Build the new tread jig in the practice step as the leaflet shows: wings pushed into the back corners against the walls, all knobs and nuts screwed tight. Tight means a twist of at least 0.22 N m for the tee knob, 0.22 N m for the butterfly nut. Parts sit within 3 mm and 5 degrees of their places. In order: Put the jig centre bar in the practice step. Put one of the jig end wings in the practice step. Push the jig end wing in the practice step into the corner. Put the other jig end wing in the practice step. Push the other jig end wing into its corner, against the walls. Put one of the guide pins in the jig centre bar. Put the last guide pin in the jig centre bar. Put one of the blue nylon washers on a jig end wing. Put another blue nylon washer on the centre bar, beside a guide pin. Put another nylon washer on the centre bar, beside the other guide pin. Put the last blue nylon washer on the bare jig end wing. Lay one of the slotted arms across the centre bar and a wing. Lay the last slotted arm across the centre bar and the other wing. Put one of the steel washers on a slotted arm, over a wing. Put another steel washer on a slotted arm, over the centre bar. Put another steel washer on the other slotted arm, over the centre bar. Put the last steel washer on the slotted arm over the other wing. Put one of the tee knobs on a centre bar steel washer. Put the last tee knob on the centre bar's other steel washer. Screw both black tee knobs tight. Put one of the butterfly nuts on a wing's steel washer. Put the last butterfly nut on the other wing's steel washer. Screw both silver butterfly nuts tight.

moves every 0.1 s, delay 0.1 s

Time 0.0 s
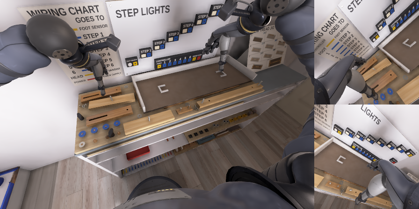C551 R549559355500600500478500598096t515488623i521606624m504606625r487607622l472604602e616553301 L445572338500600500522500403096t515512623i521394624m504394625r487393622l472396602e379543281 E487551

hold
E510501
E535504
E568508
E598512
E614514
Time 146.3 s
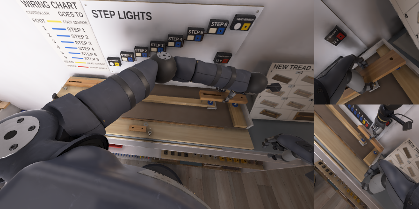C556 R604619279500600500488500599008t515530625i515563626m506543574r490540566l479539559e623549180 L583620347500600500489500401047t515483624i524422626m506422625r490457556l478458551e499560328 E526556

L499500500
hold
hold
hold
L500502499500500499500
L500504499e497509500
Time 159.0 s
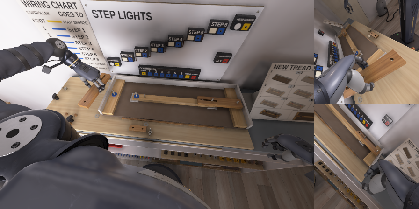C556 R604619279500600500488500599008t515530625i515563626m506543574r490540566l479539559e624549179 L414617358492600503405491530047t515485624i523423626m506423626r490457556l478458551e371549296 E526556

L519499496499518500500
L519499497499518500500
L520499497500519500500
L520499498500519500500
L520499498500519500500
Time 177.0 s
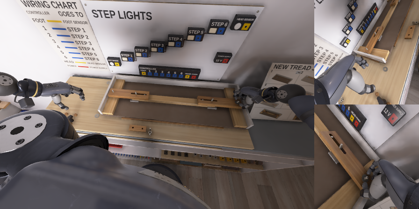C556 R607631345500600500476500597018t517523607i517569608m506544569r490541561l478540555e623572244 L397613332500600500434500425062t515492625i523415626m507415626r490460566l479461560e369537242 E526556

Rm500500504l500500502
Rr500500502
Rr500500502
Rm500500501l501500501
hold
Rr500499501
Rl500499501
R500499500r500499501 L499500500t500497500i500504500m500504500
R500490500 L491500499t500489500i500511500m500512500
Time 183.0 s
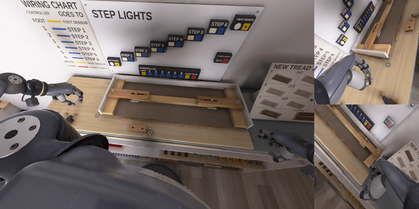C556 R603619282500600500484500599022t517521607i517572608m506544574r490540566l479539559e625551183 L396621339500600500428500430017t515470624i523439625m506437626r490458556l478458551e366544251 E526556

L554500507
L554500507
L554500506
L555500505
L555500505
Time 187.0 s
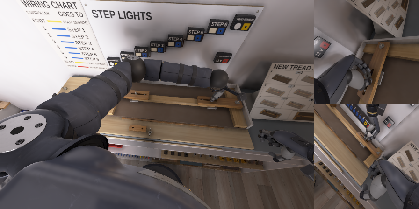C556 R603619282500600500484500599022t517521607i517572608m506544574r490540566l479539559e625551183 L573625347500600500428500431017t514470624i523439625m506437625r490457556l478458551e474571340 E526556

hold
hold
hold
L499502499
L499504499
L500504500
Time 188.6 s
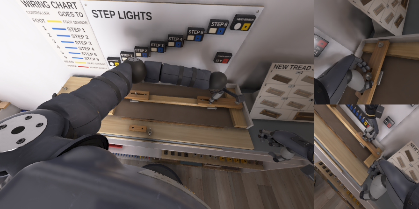C556 R603619282500600500484500599022t517521607i517572608m506544574r490540566l479539559e625551183 L573627347500600500428500431036t515479624i523429625m506428625r490459559l478459554e474572339 E526556

Lt500499500r500500504l500500503
Lr500500502l500500502
Lr500500502
Lr500500502
Ll501500501
L500498500
L500486500
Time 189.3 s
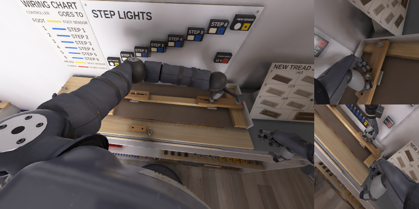C556 R603619282500600500484500599022t517521607i517572608m506544574r490540566l479539559e625551183 L573627347500600500428500431036t515479624i523428625m506427625r490459565l479460559e474572339 E526556

L500476500l500501501
L500481500
L499493500
hold
L500500500
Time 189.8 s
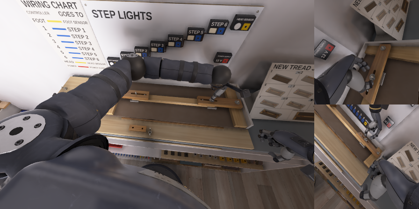C556 R603619282500600500484500599022t517521607i517572608m506544574r490540566l479539559e625551183 L573620347500600500428500431036t515479624i523428625m506427625r490459566l478461560e474569340 E526556

hold
Lt500503501i500495501m500504498
Lt500513502i498484502m499517487
Lt500525501i496473501m499527469
Lt500528498i495473498m500524460
Lt500521497i494482496m501513466
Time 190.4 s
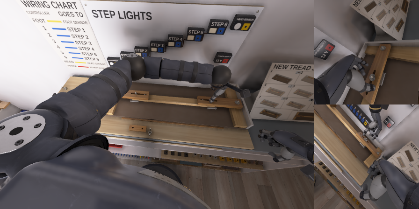C556 R603619282500600500484500599022t517521607i517572608m506544574r490540566l479539559e625551183 L573620347500600500428500431054t515497626i521406627m505450604r490459566l478461560e474569340 E526556

Li495493497
Li497497499m501501492
Lm500499495
L498500501t500497501i499504501
L490500504500499500500t500488501i499511501e491496504
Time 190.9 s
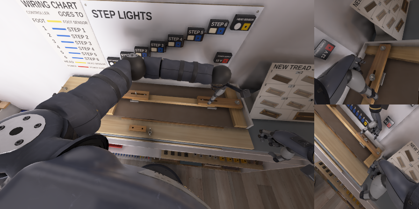C556 R603619282500600500484500599022t517521607i517572608m506544574r490540566l479539559e625551183 L573620347500600500428500431071t515512623i515395624m506457576r490459566l478461560e474569340 E526556

L480500507500497500500t501485500i500515499
L468499509500496500500t500488499i500512496
L458500510500495500500t500491495i500512487
L451500510500494500500t500489488i501512484
L447500508500494500500t501489484i502510487e452499505
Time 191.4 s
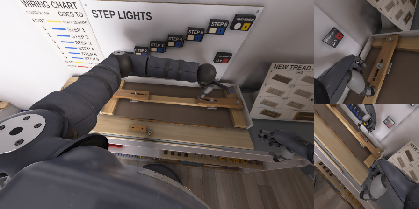C556 R603619282500600500484500599022t517521607i517572608m506544574r490540566l479539559e625551183 L557620351500600501433501426042t515494622i515417617m506456574r490459566l478461560e462569343 E526556

L446500507499494500500t501490487i501508494e450495503
L446500506499494500500t500494493i500503499
L446500505500493501500i500503500
L446500505500493501500t500498499i500501500
L446500504499494500500t500498499i500503499m500500499l500500499
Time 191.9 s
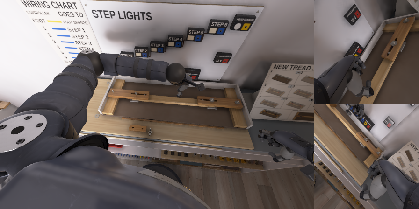C556 R603620282500600500484500599022t517521607i517572608m506544574r490540566l479539559e625552183 L528620355500600501442501418025t516481607i516427608m506456574r490459566l478461560e435568344 E526556

L445500503499494500500t501498500i500501500m501500500l501500500e451491486
L445500502500494501500t500499500i500502499
L446500502500494501500i500499500m500500501
L446500501500494501500t500499500m499500500
L446500500500493500500
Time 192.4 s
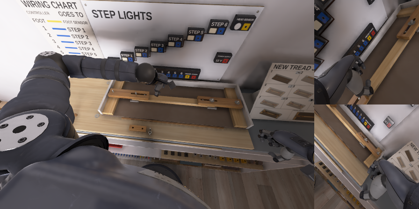C556 R603619282500600500484500599022t517521607i517572608m506544574r490540566l479539559e625551183 L498620356500600500452500412022t516479606i517428607m506456575r490459566l479461560e408564335 E526556

L446500499500493500500
L445500498499494500500
L446500497499494500500
L446500496500494501500
L446501495500494501500
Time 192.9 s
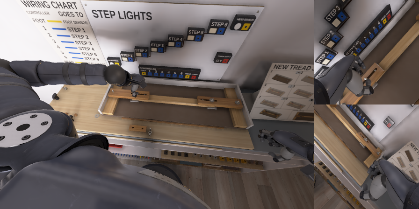C556 R603619282500600500484500599022t517521607i517572608m506544574r490540566l479539559e625551183 L469620355500600500463500407021t516478606i517428607m506456574r490459566l479461560e384557316 E526556

L446502494500493500500
L447502491500493500500
L447503489500494500500e481479450
L447504487500494500500e485479449
L449506485500493500500e490481452
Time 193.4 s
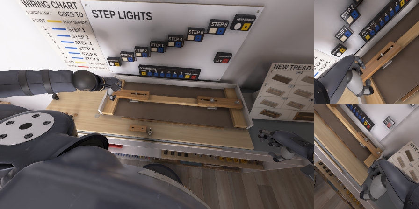C556 R603619282500600500484500599022t517521607i517572608m506544574r490540566l479539559e625551183 L440621351500600501474501403021t516478606i517428607m506456574r490459566l479461560e369545290 E526556

L451509481499493500500e493480454
L453511477499494500500
L458516472500494501500
L466520470500495501500
L479522474500496500500
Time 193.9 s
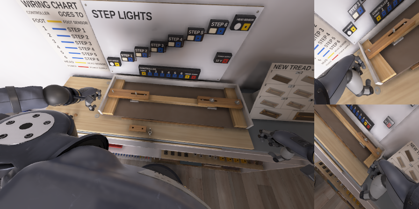C556 R603619282500600500484500599022t517521607i517572608m506544574r490540566l479539559e625551183 L415628338500600500486500401021t516478606i517428607m506456574r490459566l479461560e366535266 E526556

L488523482500497500500
L495521490
L499517496
L500509500
hold
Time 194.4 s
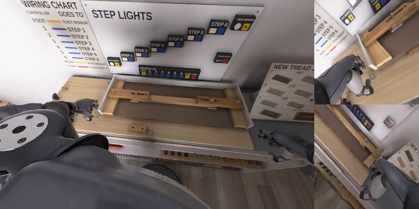C556 R603619282500600500484500599022t517521607i517572608m506544574r490540566l479539559e625551183 L411638331500600500489500401021t516478606i517428607m506456574r490459566l479461560e366540259 E526556

hold
hold
L501505499
L501510498
L500511499
L500510500
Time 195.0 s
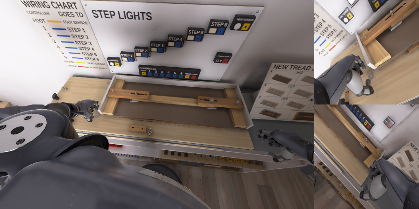C556 R603619282500600500484500599022t517521607i517572608m506544574r490540566l479539559e625551183 L411640331500600500489500401021t516478606i517428607m506456574r490459566l479461560e365542259 E526556

L500510500
L500509500
L500507500
L500506500t501496500i501504500
L499504500t501495500
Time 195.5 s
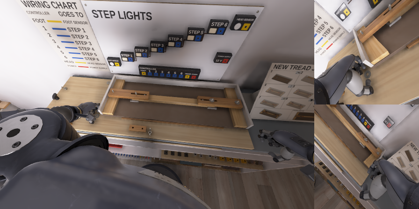C556 R603619282500600500484500599022t517521607i517572608m506544574r490540566l479539559e625551183 L411645331500600500489500401021t516478606i517428607m506456574r490459566l479461560e365546261 E526556

L500502500i501505501
Li500504501
Li500504500
Lt500498500i500505500
L499501499t500498500
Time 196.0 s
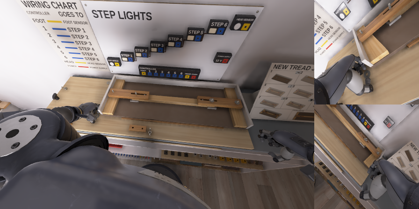C556 R603619282500600500484500599022t517521607i517572608m506544574r490540566l479539559e625551183 L411646331500600501489501401014t517474606i517432607m506456574r490459566l479461560e365547261 E526556

Lt500497500i500504500
Lt500497500i500504500
Lt500497500i500504500
Lt500500499i500501499
L500501500t500497498i500503498m501500497r500500498l500500498
Lr500500497l500500497
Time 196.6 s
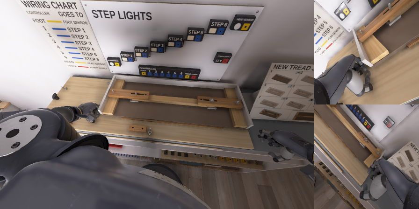C556 R603619282500600500484500599022t517521607i517572608m506544574r490540566l479539559e625551183 L411646331500600500489500401011t517472606i518436607m506457574r490459566l479461560e365547261 E526556

L500499500i501504499m500500497
L500496500m500500497r500500497l501500497
L500491500m500500497r500500497
L500485501t500499499i500504499m500500497l501499498
L501480503i500503499m500500497r500499498l500499499e501486496
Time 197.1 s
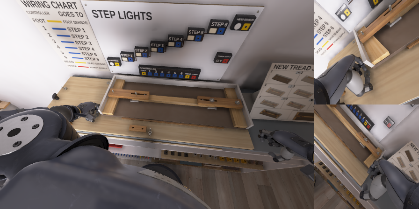C556 R603619282500600500484500599022t517521607i517572608m506544574r490540566l479539559e625551183 L411644331500600500489500401010t517471606i518435608m506456569r490460561l479461555e365545260 E526556

L503474511m500500499e501484501
L505469520
L512469531
L518472540
L527478543
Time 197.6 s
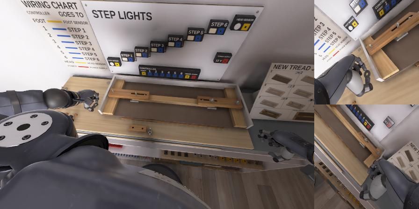C556 R603619282500600500484500599022t517521607i517572608m506544574r490540566l479539559e625552183 L414629342500600500489500401010t518471606i517436608m506456567r490459560l479460554e366537265 E526556

L534484541
L541489535
L546491528
L550493521
L553496515
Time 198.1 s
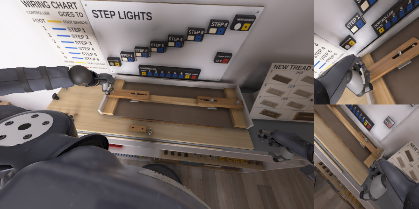C556 R603619282500600500484500599022t517521607i517572608m506544574r490540566l479539559e625552183 L435621360500600500489500401010t518471606i517436608m506456567r490459560l479460554e369545289 E526556

L555498507
L553500501
L544504496
L532508492
L518511492
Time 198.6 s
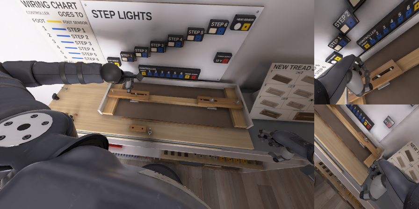C556 R603620282500600500484500599022t517521607i517572608m506544574r490540566l479539559e625551183 L461622362500600500489500401010t518471606i517436608m506456567r490459560l479460554e381556313 E526556

L507513494e507503508
L502509497
hold
hold
hold
L499502499
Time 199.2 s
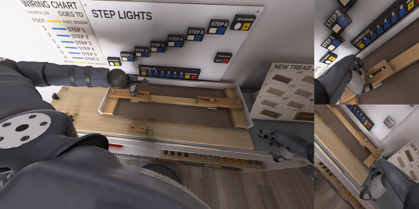C556 R603619282500600500484500599022t517521607i517572608m506544574r490540566l479539559e625551183 L465626360500600500489500401010t518471606i517436608m506456567r490459560l479460554e385558318 E526556

L499504498
L500504499
L500504500
L500504500
L500504499
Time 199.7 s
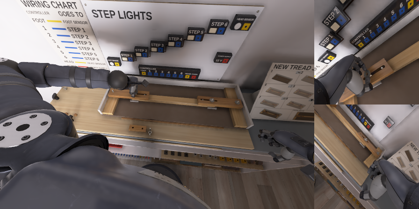C556 R603619282500600500484500599022t517521607i517572608m506544574r490540566l479539559e625551183 L465628360500600500489500401010t518471606i517436608m506456567r490459560l479460554e385558318 E526556

hold
hold
hold
L500503501
L500507501
L500507500
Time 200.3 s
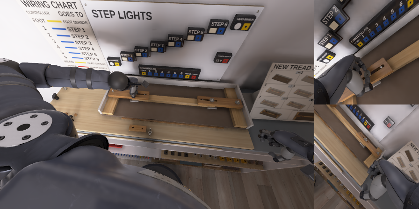C556 R603619282500600500484500599022t517521607i517572608m506544574r490540566l479539559e625551183 L465629360500600500489500401010t518471606i517436608m506456567r490459560l479460554e385559318 E526556

L500505500t499500500m500500501r500500501
Lt499500500i500501500m500500501r500500501
L500501500t500501500i500499500m500500499r500500499
Lt500502500i500497500m500500499r500500499
Lt500504500i499496500
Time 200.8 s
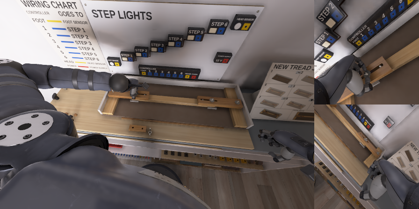C556 R603619282500600500484500599022t517521607i517572608m506544574r490540566l479539559e625551183 L465631360500600500489500401011t517472606i518436608m506456568r490459560l479460555e386560318 E526556

Lt499507501i499493500m500500503r500500502l500500502
Lt499505500m500500505l500501502
Lm500500506l500502503
Lr500500502l500501503
Ll500500502
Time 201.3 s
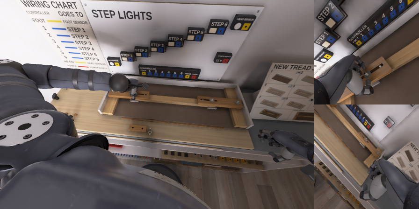C556 R603619282500600500484500599022t517521607i517572608m506544574r490540566l479539559e625551183 L465631360500600500489500401021t516478607i517428608m506457572r490459562l479461556e386560318 E526556

Lm500500501r500500502
Lr500500502l500499501
hold
Lr500500502
Lr500501501
L500498500r500501501
L500490499
L498483500500499500500
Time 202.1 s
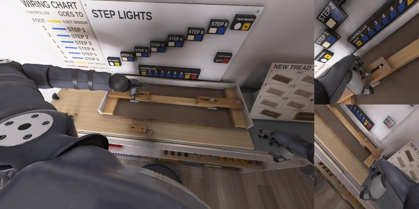C556 R603619282500600500484500599022t517521607i517572608m506544574r490540566l479539559e625551183 L465631360500600500489500401021t516479606i517428608m506457574r490460566l478461559e386560318 E526556

L487483505500497500500
L474488510500494500500
L462495514500491500500
L454500516500489500500
L452502518500488500500
